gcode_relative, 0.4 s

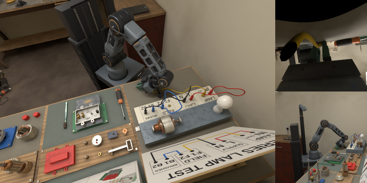R 344 -58 22, -73 -27 -63, 35 -94 0, 11. Base. Camera 677 -396 643, -42 40 -82, 76 65 -8

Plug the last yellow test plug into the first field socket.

G91 G1 X3.5 Y4.5 Z41.1 A-3.1 B-8.3 C-0.3 S0.2
